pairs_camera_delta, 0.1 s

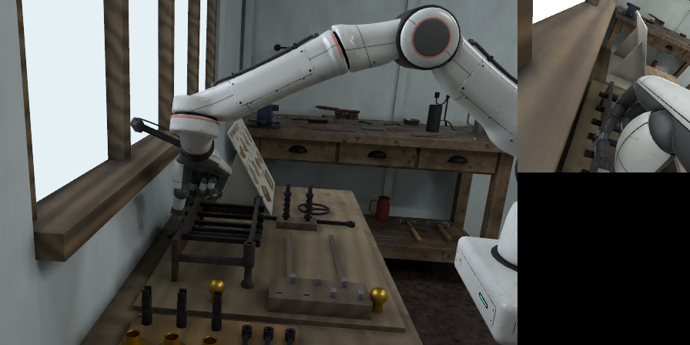R -171 86 1047, -26 90 35, 22 -30 93, 0, tips 24 51 154, 26 80 156, 9 63 89, -14 60 80, -31 59 72. Base. Camera 481, 5 -97 -26

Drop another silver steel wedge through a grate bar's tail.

position x=-1 y=+6 z=+0 rotation rx=-0.7 ry=+1.1 rz=-8.3 thumb thumb_x=+1 thumb_y=+14 thumb_z=-6 index index_x=+3 index_y=-13 index_z=-6 middle middle_x=+0 middle_y=-1 middle_z=+0 ring ring_x=+0 ring_y=+0 ring_z=+0 little little_x=+1 little_y=+0 little_z=+0
